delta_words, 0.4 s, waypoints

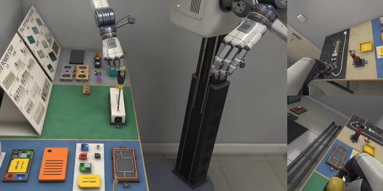R -29 609 1256, 25 97 5, 19 0 -98, 15, tips 13 26 124, 15 67 125, 6 45 63, -10 43 56, -22 41 51. L 273 380 865, 0 100 0, 78 0 62, 96, tips 15 12 123, 21 -106 124, 4 -106 125, -13 -107 122, -28 -104 102. Base. Camera 846, 5 49 87, 100 -10 0

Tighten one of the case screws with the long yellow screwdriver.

R right 2 near 3 ccw 33 close 13t504526492i504476492m500500501r500499501l501500502 L right 0 B500501500
